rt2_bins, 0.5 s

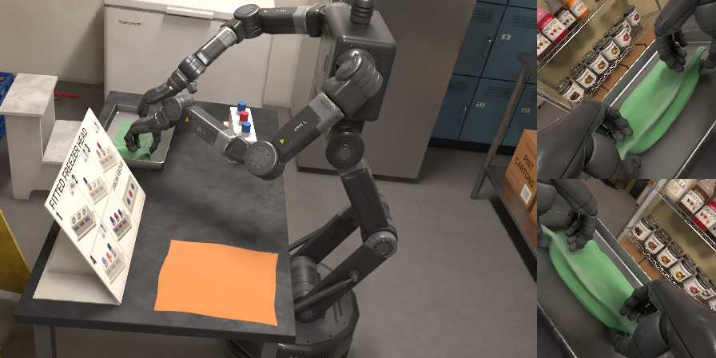R 572 -102 31, 8 3 -100, 95 29 8, 29, tips 15 25 124, 21 68 126, 4 69 126, -12 69 121, -28 70 109. L 581 69 31, 7 -3 -100, -92 39 -8, 30, tips 15 -24 124, 21 -69 126, 4 -70 125, -13 -69 121, -28 -70 109. Base. Camera 389 1679 1033, -11 -83 -55, -99 3 14

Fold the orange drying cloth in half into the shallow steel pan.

0 120 128 159 128 128 128 177 128 128 128 128 128 128 128 128 128 128 128 128 128 128 128 119 128 159 128 128 128 174 128 128 128 128 128 128 128 128 128 128 128 128 128 128 128 128 128 128
